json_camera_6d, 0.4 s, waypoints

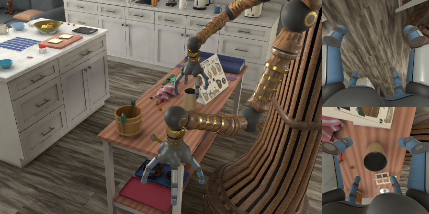R 182 -110 2046, -1 86 50, 27 49 -83, 168, tips 0 -94 179, 94 0 179, 0 94 179, -94 0 179. L 47 280 1304, -2 87 50, -1 -50 87, 195, tips 0 110 179, 110 0 179, 0 -110 179, -110 0 179. Base. Camera 1714, 2 -87 -50
{"right": {"position": [0.182, -0.110, 2.046], "rotation": [0.964, -0.125, 0.236, 0.267, 0.489, -0.831], "gripper": 0.168, "thumb": [0.000, -0.094, 0.179], "index": [0.094, 0.000, 0.179], "middle": [0.000, 0.094, 0.179], "ring": [-0.094, 0.000, 0.179]}, "left": {"position": [0.047, 0.280, 1.304], "rotation": [-1.000, -0.012, -0.016, -0.007, -0.500, 0.866], "gripper": 0.195, "thumb": [0.000, 0.110, 0.179], "index": [0.110, 0.000, 0.179], "middle": [0.000, -0.110, 0.179], "ring": [-0.110, 0.000, 0.179]}, "base": [0.000, 0.000, 0.000]}

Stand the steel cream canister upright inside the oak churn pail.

{"right": {"position": [0.182, -0.096, 2.053], "rotation": [0.967, -0.110, 0.231, 0.255, 0.488, -0.835], "gripper": 0.168, "thumb": [0.000, -0.094, 0.179], "index": [0.094, 0.000, 0.179], "middle": [0.000, 0.094, 0.179], "ring": [-0.094, 0.000, 0.179]}, "left": {"position": [0.047, 0.280, 1.304], "rotation": [-1.000, -0.013, -0.016, -0.008, -0.500, 0.866], "gripper": 0.195, "thumb": [0.000, 0.110, 0.179], "index": [0.110, 0.000, 0.179], "middle": [0.000, -0.110, 0.179], "ring": [-0.110, 0.000, 0.179]}, "base": [0.000, -0.001, 0.000]}
